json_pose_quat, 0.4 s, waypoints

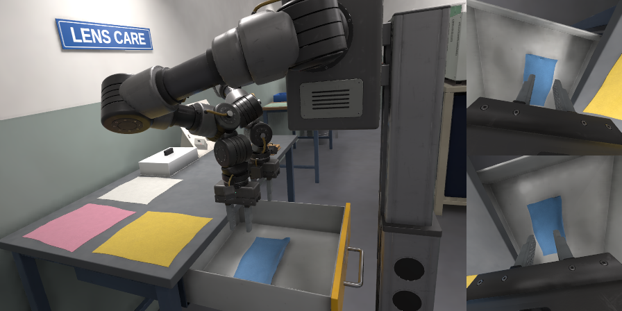R 278 -53 883, 0 0 -100, -100 2 0, 35. L 282 136 882, 0 0 -100, 100 -2 0, 36. Base. Camera -13 806 1288, 39 -88 -28, -92 -37 -10
{"right": {"position": [0.278, -0.053, 0.883], "rotation": [0.000, 0.698, -0.716, 0.000], "gripper": 0.035}, "left": {"position": [0.282, 0.136, 0.882], "rotation": [0.001, 0.715, 0.699, 0.000], "gripper": 0.036}, "base": [0.000, 0.000, 0.000]}

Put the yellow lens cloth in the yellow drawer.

{"right": {"position": [0.425, 0.018, 0.914], "rotation": [0.000, 0.698, -0.716, -0.001]}, "left": {"position": [0.428, 0.207, 0.914], "rotation": [0.000, 0.715, 0.699, -0.001]}}
